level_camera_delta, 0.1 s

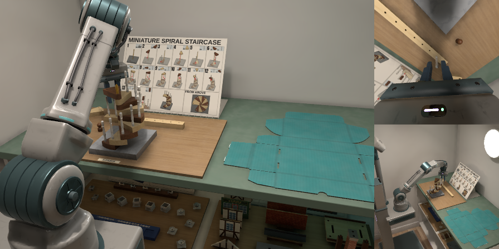R -274 411 1070, 0 100 0, -86 -1 -51, 23. Camera 511, -1 44 90, 100 3 0

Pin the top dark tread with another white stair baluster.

R500500500500500500483
